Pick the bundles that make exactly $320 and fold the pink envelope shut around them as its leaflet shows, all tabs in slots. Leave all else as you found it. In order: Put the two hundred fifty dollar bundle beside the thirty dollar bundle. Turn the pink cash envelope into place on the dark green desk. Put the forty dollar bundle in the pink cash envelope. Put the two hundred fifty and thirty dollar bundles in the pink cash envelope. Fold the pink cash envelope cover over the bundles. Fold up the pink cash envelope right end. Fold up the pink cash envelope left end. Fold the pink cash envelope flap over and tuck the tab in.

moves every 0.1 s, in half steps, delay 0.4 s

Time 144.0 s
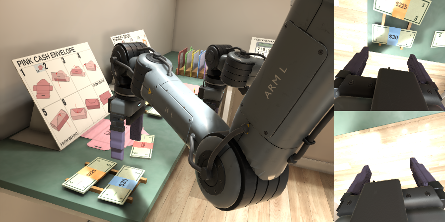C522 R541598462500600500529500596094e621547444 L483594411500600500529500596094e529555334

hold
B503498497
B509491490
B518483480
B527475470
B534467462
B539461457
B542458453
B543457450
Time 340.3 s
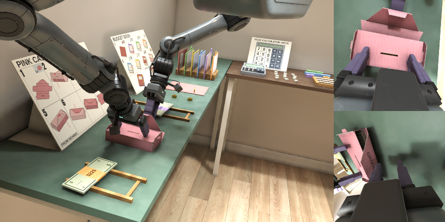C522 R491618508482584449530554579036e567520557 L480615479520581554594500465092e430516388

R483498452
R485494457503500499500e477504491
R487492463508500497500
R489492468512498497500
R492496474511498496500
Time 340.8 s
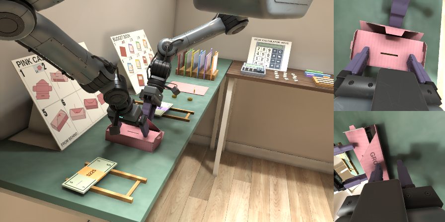C522 R488618498481582446529557577036e564524553 L480615479520581554594500465092e430516388

R494498480505500498500
R497500488
hold
hold
hold
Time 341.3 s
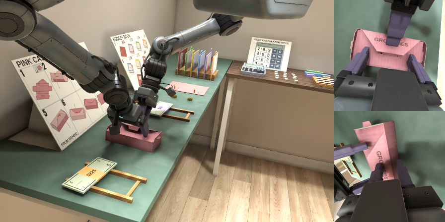C522 R485616489483586452530551581036e558525551 L480615479520581554594500465092e430516388

hold
R500502500
hold
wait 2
R501502503
R501504503
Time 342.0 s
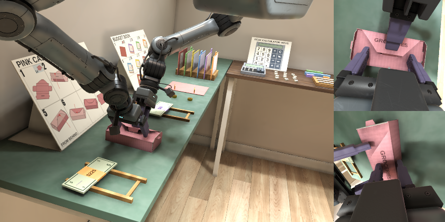C522 R484616487483587453530550581036e557525550 L480615479520581554594500465092e430516388

R501506503
R502506501
R502506501
R502506501501500498500
hold
hold
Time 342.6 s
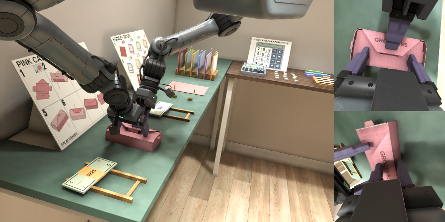C522 R484617487483586453530550581036e557525550 L480615479520581554594500465092e430516388

R501502498
R501504498
R500506496
R500508496
hold
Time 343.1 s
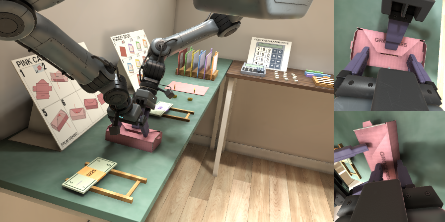C522 R484618488483587453530550581036e556526550 L480615479520581554594500465092e430516388

R502508496
hold
hold
R505488507 L498494490
R510470520500500500540 L494476480
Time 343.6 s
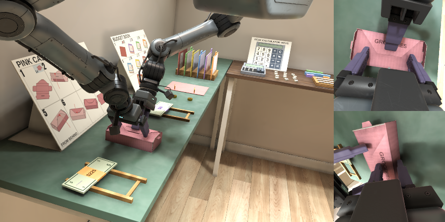C522 R484618487483587453530550581036e556526549 L480615479520581554594500465092e430516388

R514450540500500500540 L490452471
R517438557500500500540 L483438461e483452452
R524432567500500500540 L481430451e485444439
R525430568500500500540 L481430447e491444431
R521444554500500500532 L486446456e496456443
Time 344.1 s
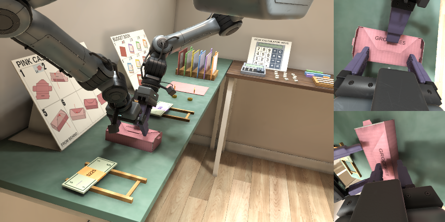C522 R486614490483587453530550581036e558525551 L480611475520582554594500465092e429514385

R512464535 L491464473
R507484517 L495482487
hold
R500500500
hold
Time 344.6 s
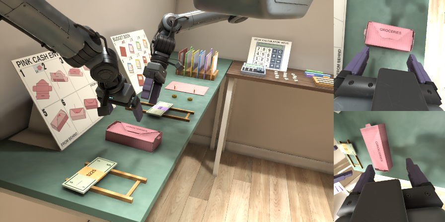C522 R491597507482587453530550581076e569513561 L475594463520582554594500465092e426500369

hold
hold
hold
hold
hold
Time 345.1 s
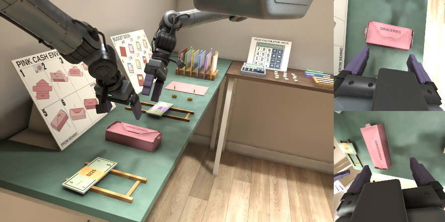C522 R492595508483587453530550581093e570512562 L475592462520582554594500465092e426499367

hold
hold
hold
hold
hold
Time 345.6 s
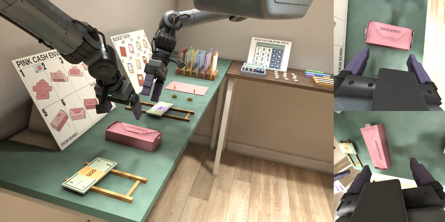C522 R492595508483587453530550581093e570512562 L475592462520582554594500465092e426499367

done
